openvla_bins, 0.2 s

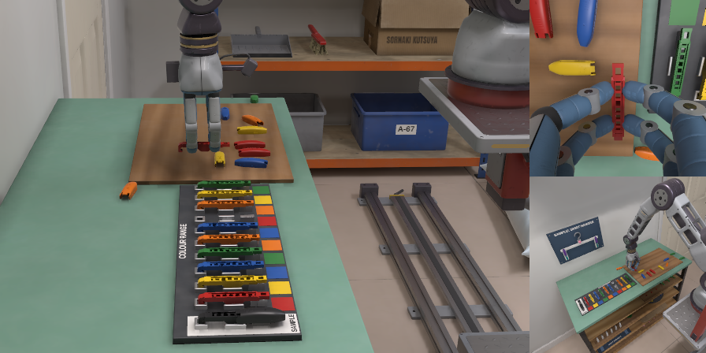R -101 -57 1301, 1 92 39, 12 39 -92, 7, tips 18 -11 146, 18 12 146, -18 12 146, -18 -11 146. Base. Camera 511, 2 -92 -38

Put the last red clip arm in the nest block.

137 143 93 128 129 128 0 128 128 128 128 128 128 128 128 128 128 128 128 128 128 128
